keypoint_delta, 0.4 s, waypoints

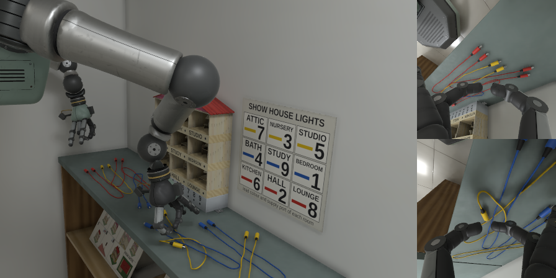R -75 496 921, 26 96 -8, 42 -3 91, 13, tips 0 -16 128, 23 103 129, 0 14 131, -23 103 129. L -476 410 1505, 25 97 -5, 17 0 99, 12, tips 0 16 129, 23 -103 129, 0 -14 130, -23 -103 129. Base. Camera 542, 1 25 97, 100 -4 0

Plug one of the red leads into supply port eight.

R500498500498500496502500504t500500500i500500500m500500500r500500500 L501499500500501504498501495t500500500i500500500m500500500r500500500 B500500500
